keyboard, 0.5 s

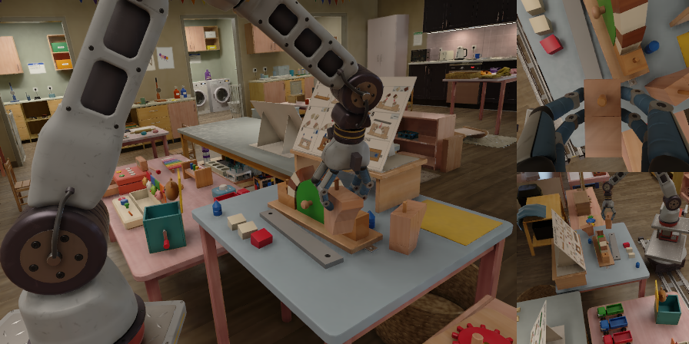R 155 303 693, -6 96 25, 98 1 20, 41, tips 18 -28 146, 18 28 146, -18 28 146, -18 -29 146. Base. Camera 472, -3 31 95, 100 9 0

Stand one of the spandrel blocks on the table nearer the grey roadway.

> a56 f46 s71 i3 q15 x15
